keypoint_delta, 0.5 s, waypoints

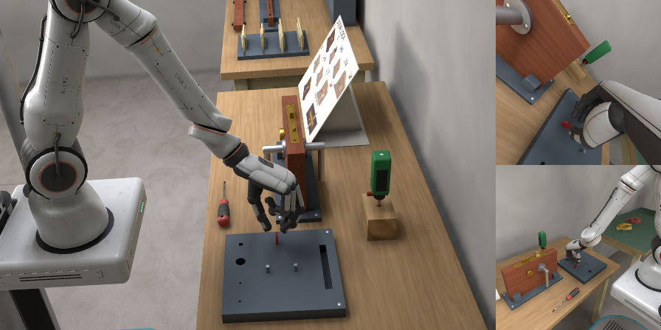R -4 926 1067, 0 97 -26, 100 1 0, 19, tips 21 46 177, 34 86 178, 9 86 178, -14 57 94, -30 56 85. Base. Camera 1021, -4 57 82, 100 8 0

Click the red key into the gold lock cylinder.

R502520502504500500495500500t500500500i500500500m500500500l500500500 B500500500
